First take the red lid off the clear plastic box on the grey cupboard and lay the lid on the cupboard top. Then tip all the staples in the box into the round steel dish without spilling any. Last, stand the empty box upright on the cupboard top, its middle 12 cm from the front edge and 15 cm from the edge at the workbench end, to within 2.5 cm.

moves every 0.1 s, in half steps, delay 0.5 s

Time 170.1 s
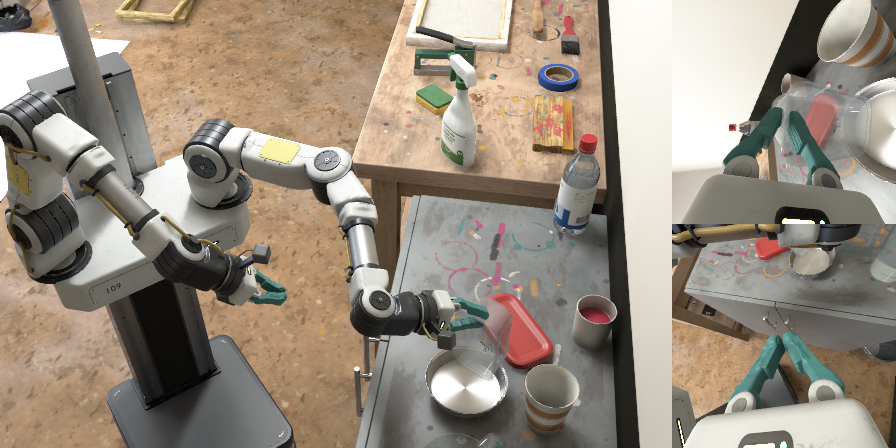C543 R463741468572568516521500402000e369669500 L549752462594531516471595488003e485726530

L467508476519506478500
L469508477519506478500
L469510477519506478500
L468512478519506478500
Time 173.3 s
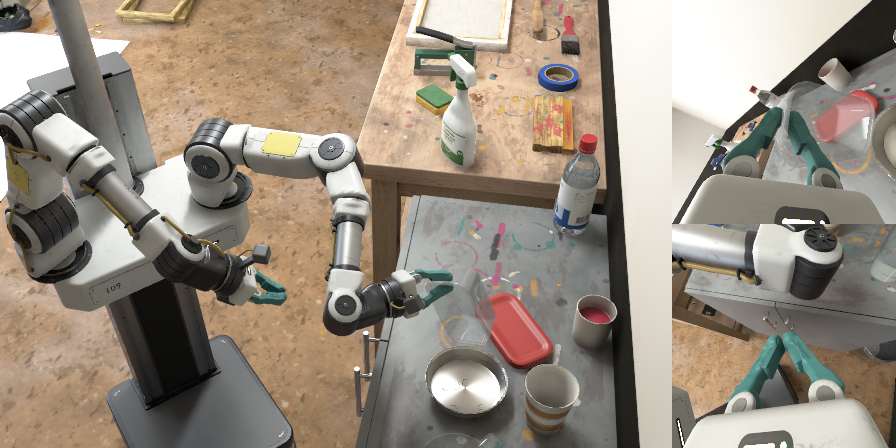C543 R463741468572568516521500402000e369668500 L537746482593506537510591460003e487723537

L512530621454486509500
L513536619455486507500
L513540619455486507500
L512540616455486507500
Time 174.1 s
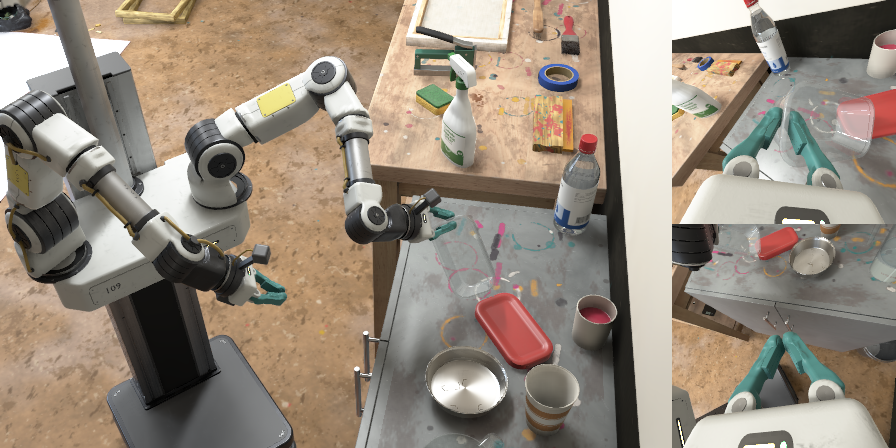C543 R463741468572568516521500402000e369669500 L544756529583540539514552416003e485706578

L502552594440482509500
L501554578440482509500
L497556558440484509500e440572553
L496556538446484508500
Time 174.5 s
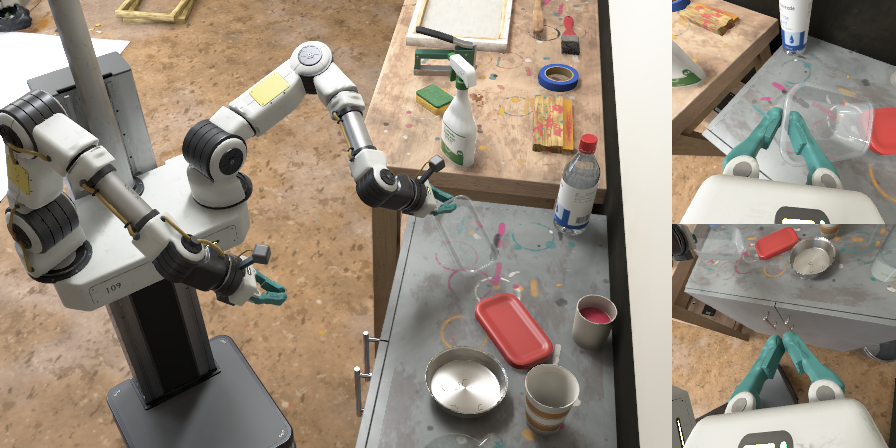C543 R463741468572568516521500402000e369669500 L546764550577557530521523405003e476710600

L495558520463490504500
L496556509481496502500
L497544501
L496530500
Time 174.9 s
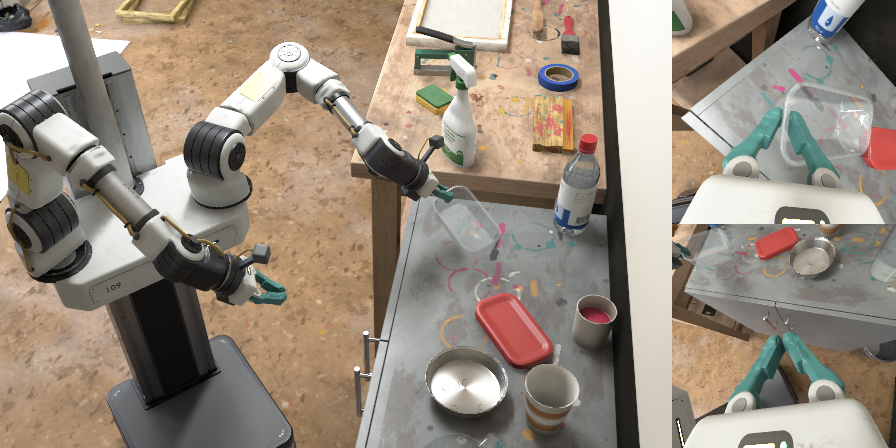C543 R463741468572568516521500402000e369669500 L547775567569571513532487406003e462719617

hold
hold
L498498499
hold
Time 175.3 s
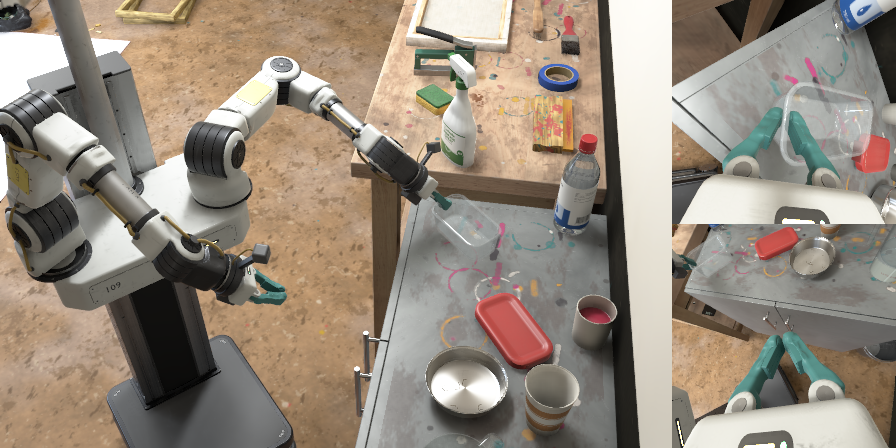C543 R463741468572568516521500402000e369669500 L547787571566575501538467413003e455731622

hold
hold
L498498499500498500520
hold
hold
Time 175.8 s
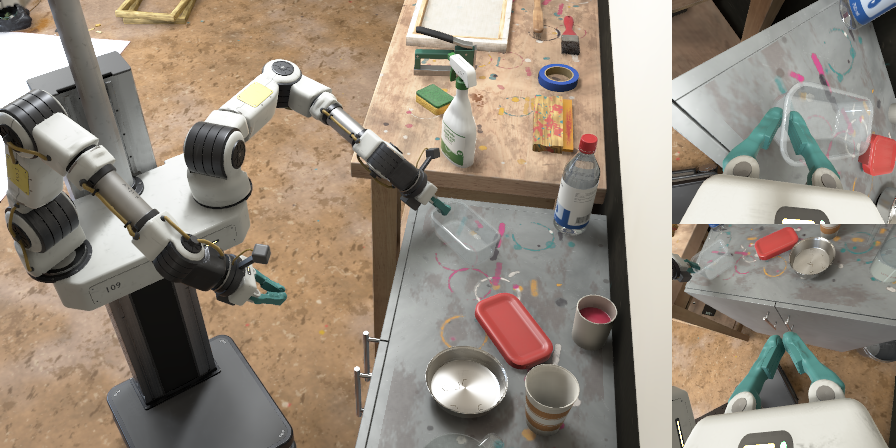C543 R463741468572568516521500402000e369669500 L547789571566575501538467413003e455733622

hold
hold
hold
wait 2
R497498501500500500540 L498482499500500500536
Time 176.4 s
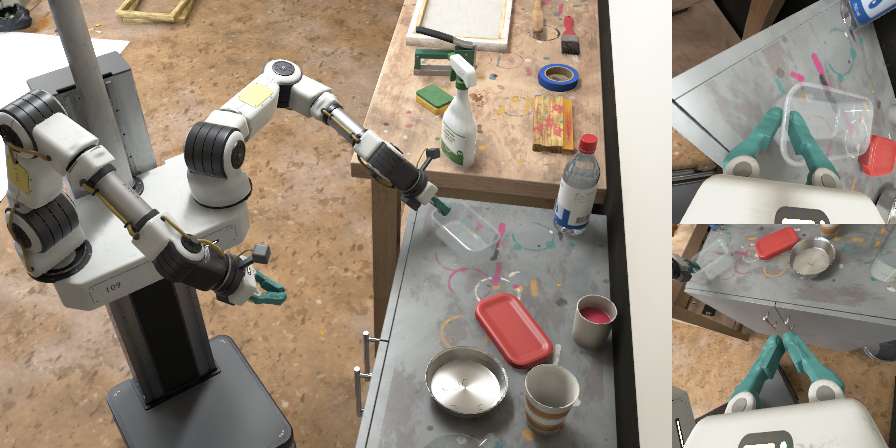C543 R463741468572568516521500402000e369669500 L547789571566575501538467414005e456733622

R498498499500500500540 L498466499
R498498499500500500540 L492440498
R496500498500500500540 L485426499e490420498
R496498500500500500540 L470422497e484344477
R496498500500500500523 L461430499e475288440
L452436499500500500500e464276399
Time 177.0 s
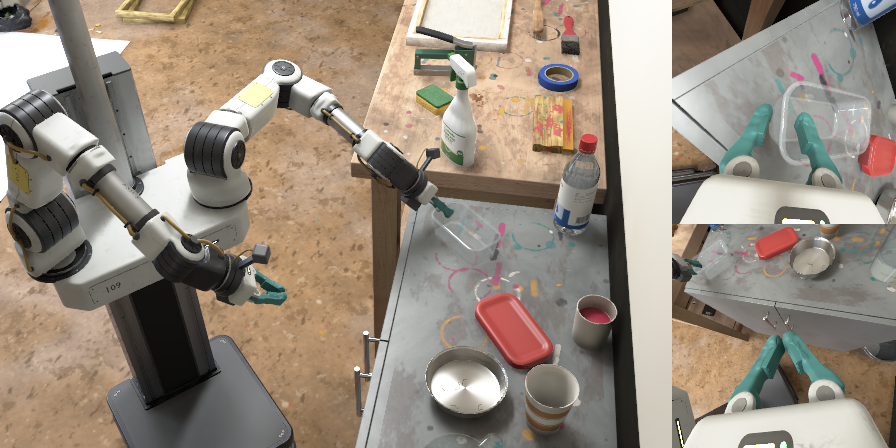C543 R463741468572568516521500402000e369669500 L547789571566575501538467414026e456733622

L452440499e455304366
L456442499e451338351
L464454501e458390369
L476468500e470436404
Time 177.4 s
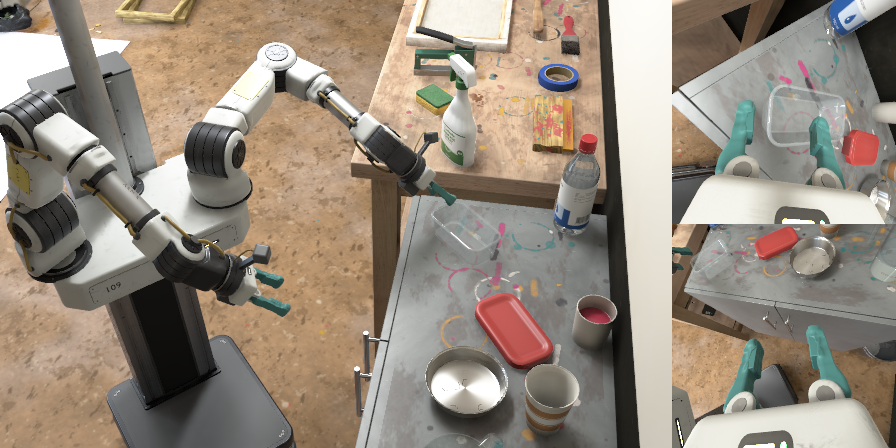C543 R463741468572568516521500402054e369669500 L545777571566575501538467414062e454718621

L487484500e485472451
Le496490480
hold
hold
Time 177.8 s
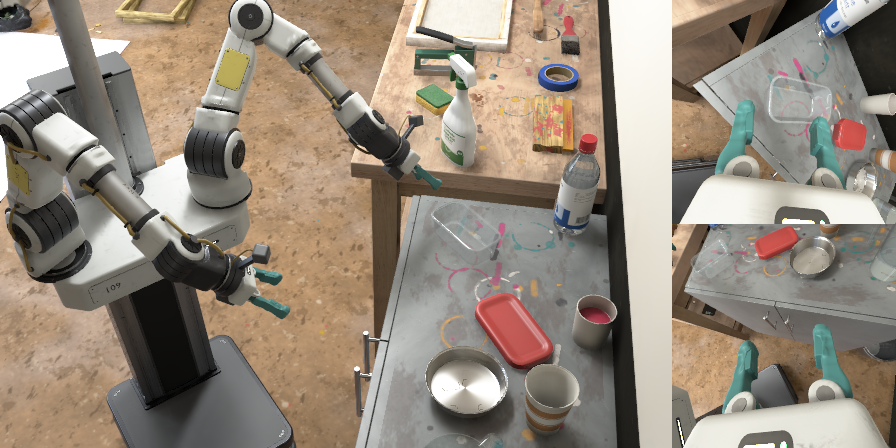C543 R463741468572568516521500402062e369669500 L536765571567575501538467414062e446679599

hold
hold
hold
hold
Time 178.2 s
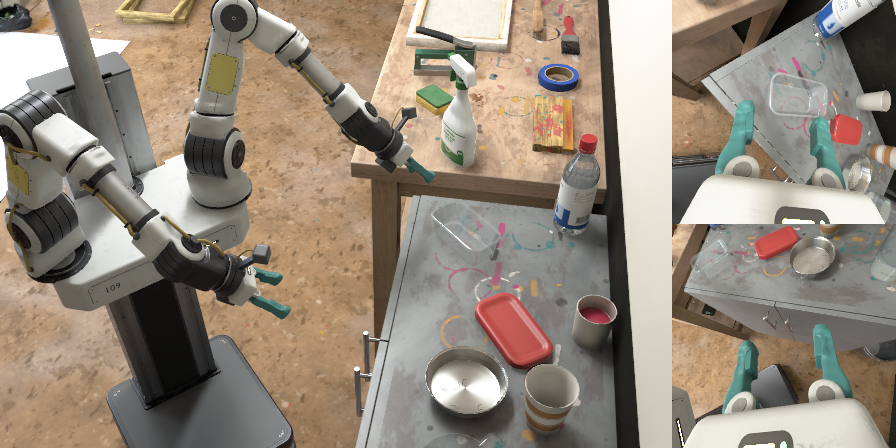C543 R463741468572568516521500402062e369669500 L533761570566575501538467414062e441671587

hold
hold
hold
hold
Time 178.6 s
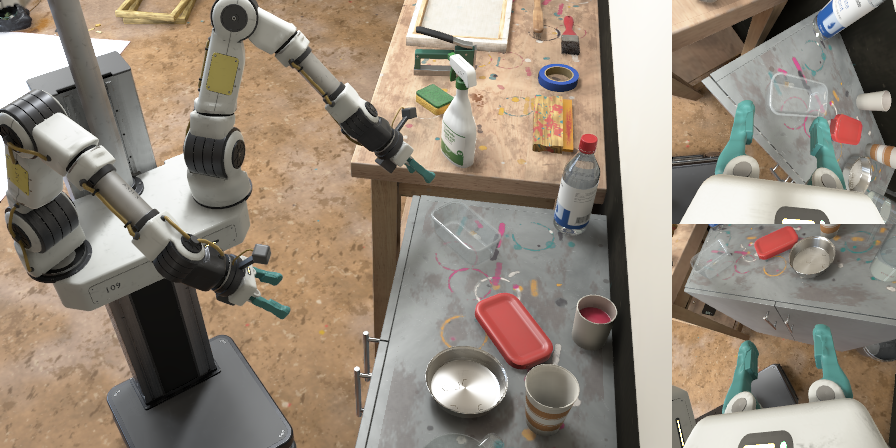C543 R463741468572568516521500402062e369669500 L533761570566575501538467414062e441671587

hold
hold
hold
hold
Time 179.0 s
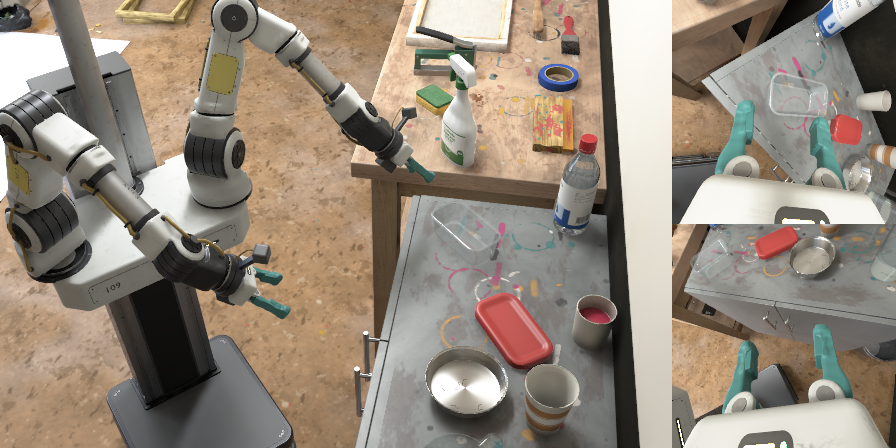C543 R463741468572568516521500402062e369669500 L533761570566575501538467414062e442671587

hold
hold
hold
hold
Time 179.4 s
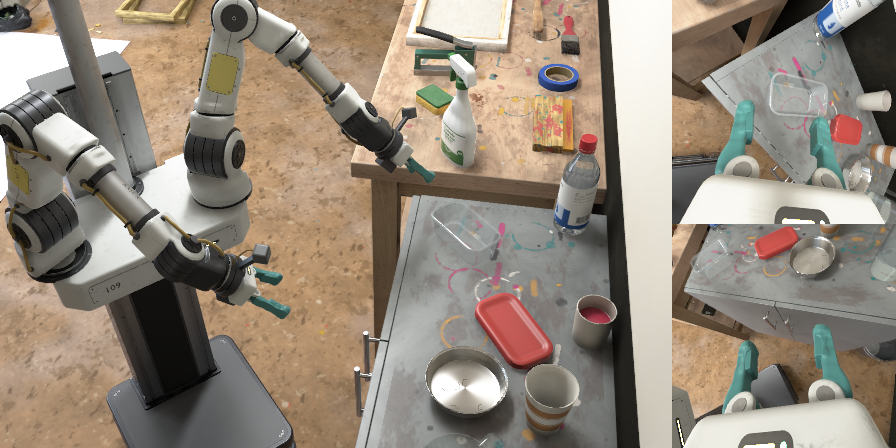C543 R463741468572568516521500402062e369669500 L533761570566575501538467414062e442671587

done
